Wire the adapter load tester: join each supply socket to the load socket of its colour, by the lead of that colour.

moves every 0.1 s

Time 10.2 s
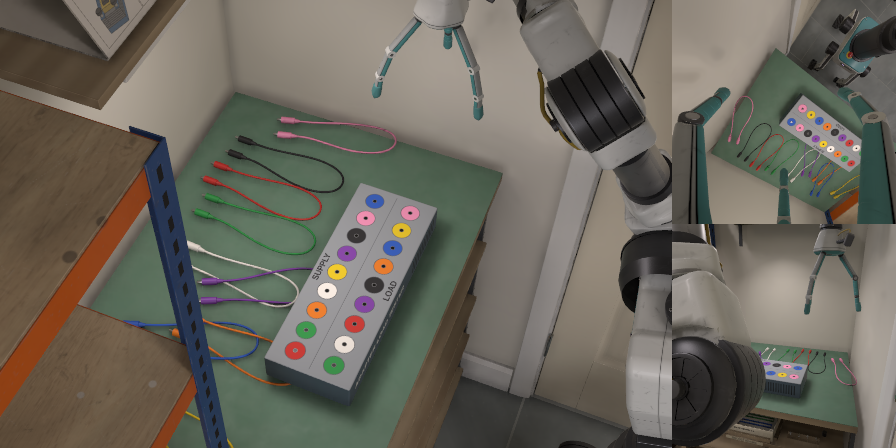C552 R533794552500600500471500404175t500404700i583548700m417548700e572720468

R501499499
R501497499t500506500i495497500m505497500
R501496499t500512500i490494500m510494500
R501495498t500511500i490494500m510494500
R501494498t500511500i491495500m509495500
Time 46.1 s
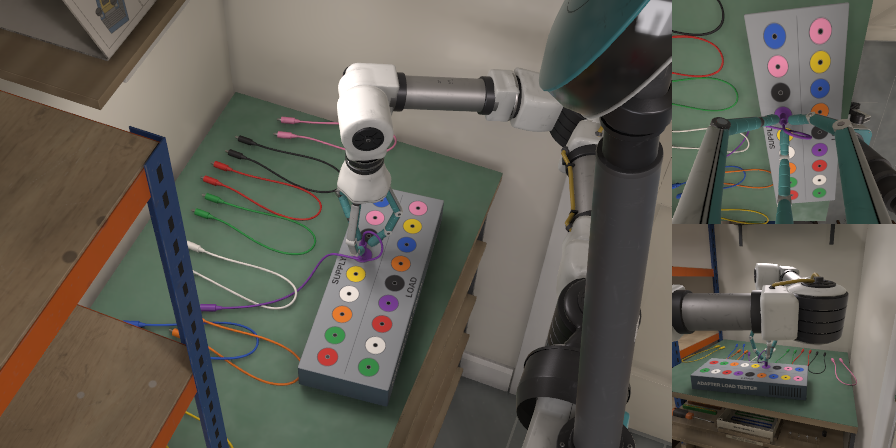C552 R504845509500600500562500421018t500485698i512508698m487508699e590786525

Rt500497501i503501501
Rm499500501
Ri501500501
Rm499500500
hold
R500499499t500502501i498498500m503498500
R500498500t500504500i496498500m504498500
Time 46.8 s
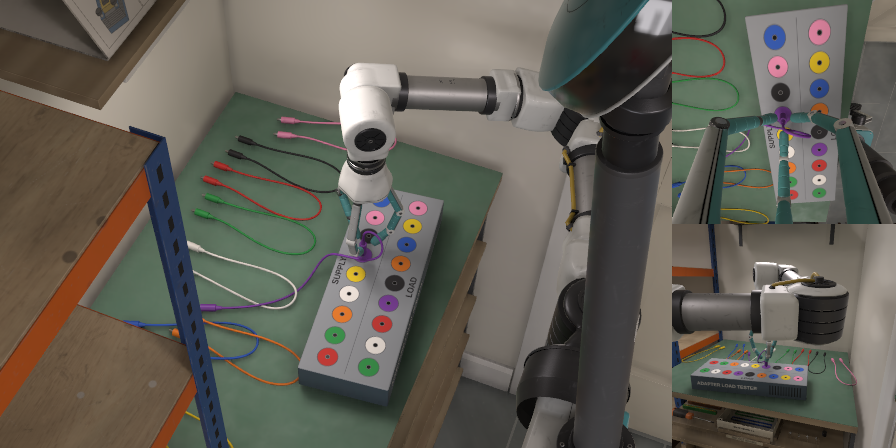C552 R504845509500600500562500421022t500482699i515509700m485509699e590786525

R499497500t500505500i495497500m504498500
R499496500t500505500i495498500m504498500
Rt500505500i495497500m504498500
Rt500505500i495497500m504497500
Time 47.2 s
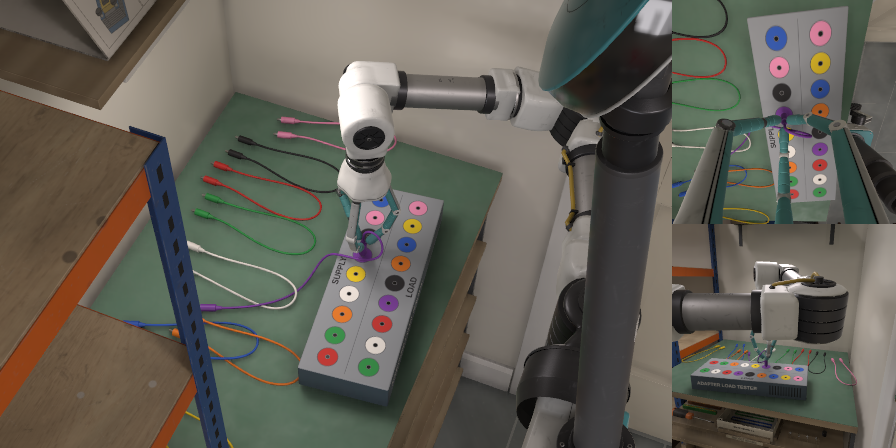C552 R503844510500600500562500421010t500488700i510506700m490506699e590786525

Rt500505500i495497500m504497500
Rt500505500i495497500m504497500
Rt500504499i494497498m505497498
Rt500509497i488493495m511494496
Rt500513495i483490492m517490493
hold
Rm516491493
R500502499
R499504500
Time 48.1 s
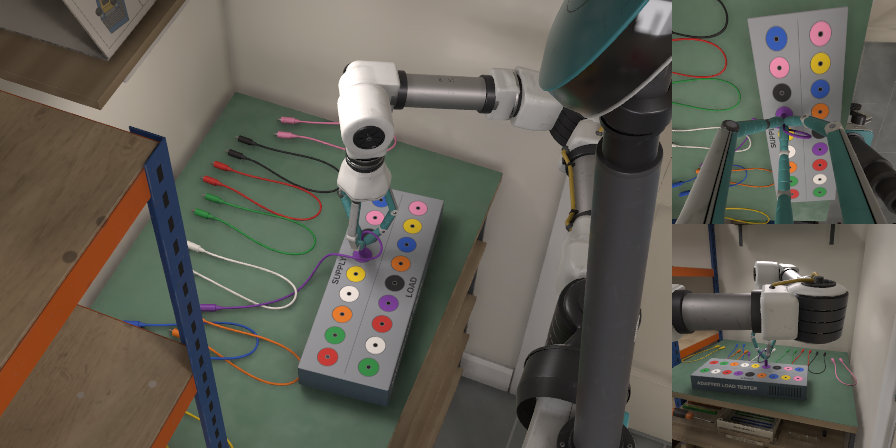C552 R503844510500600500562500421001t500493700i506504700m493504700e590786525

R499508501
R499512501
R500516500
R500519499
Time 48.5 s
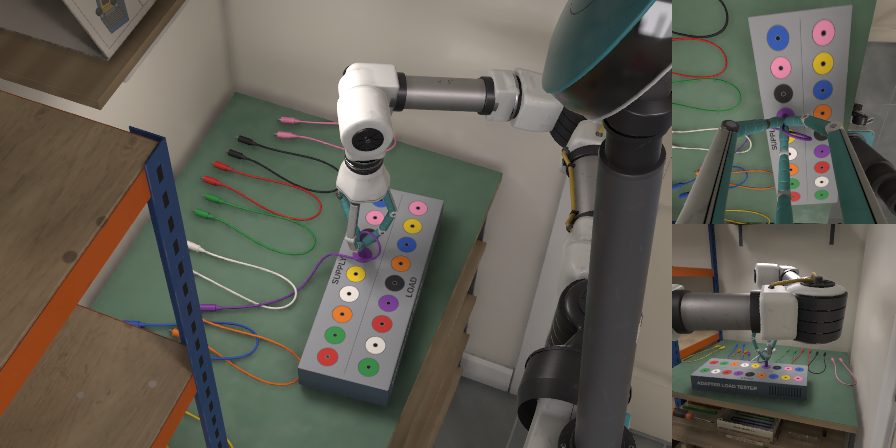C552 R503846510499600500562500421002t500494699i506504699m493505700e590787525

R500516499
hold
hold
R499505500i484490494m515490494
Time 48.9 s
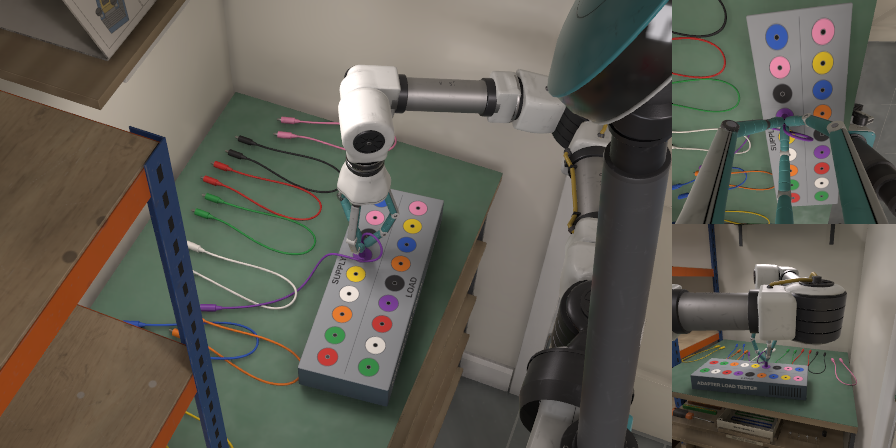C552 R503846510499600500562501421002t500494699i506504699m494505699e590787525

R499496500t500505497i490494496m509494496
R499486500t500495499i501500499m498500499
R500475500t500487500i509505500m491504500
R498459499t500487502i511505501m490505501e495489501
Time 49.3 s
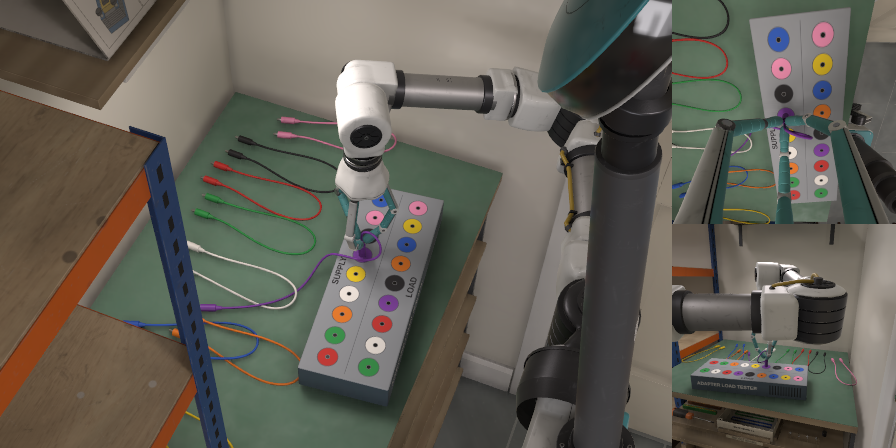C552 R503843511500600500562500421010t500488698i509506698m491506698e589786526

R493450499t500493501m492504501
R475449502501498500500i503501500
R458456505501496501500m499500500
R442472507502493503500
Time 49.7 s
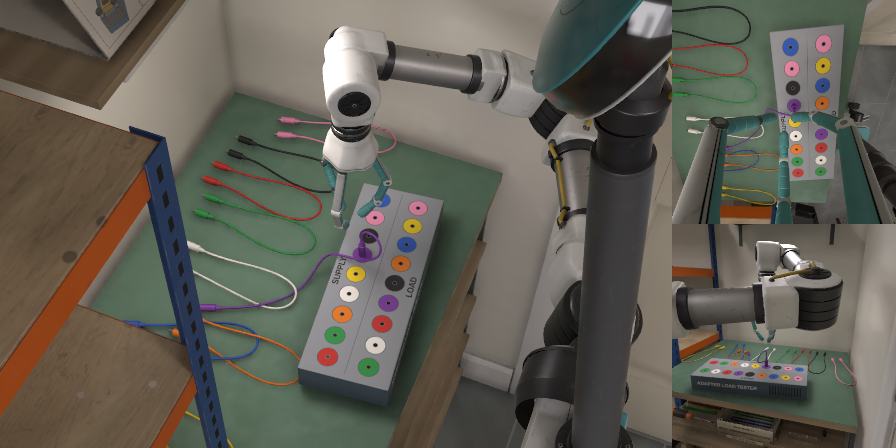C552 R496827512499600500563501423026t500481699i517509699m483510700e579781526

R434486509503491504500
R431495510504489505500
R430499511504487506500
R431505510505486507500
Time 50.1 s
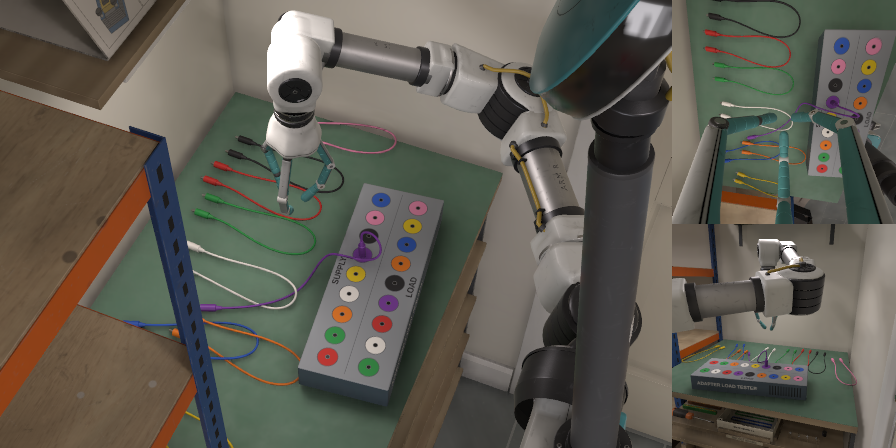C552 R472823516494600503572506431026t500481699i517509699m483510700e560779524

R433512510505486507500
R438526509506486507500e465507490
R445539508506487507500e471512491
R454551507506488506500e478518493
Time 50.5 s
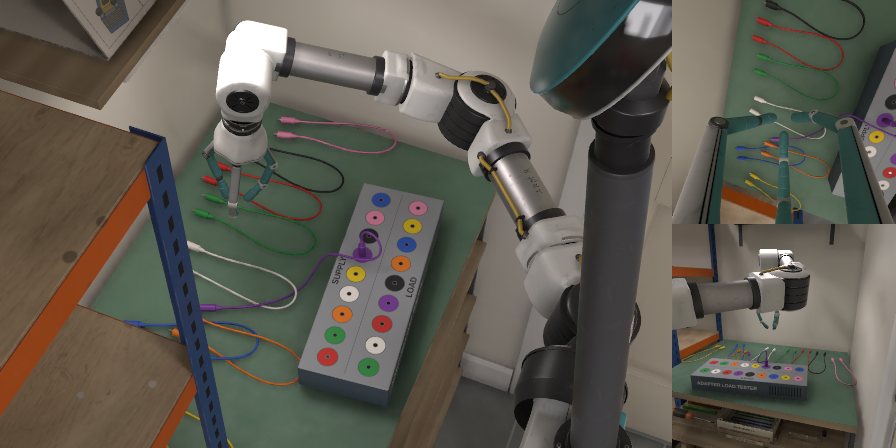C552 R449831519486599507582515445026t500481699i517509699m483510700e545780520

R460557506505489506500
R466557505504491505500
R471551505503494504500
R478539503
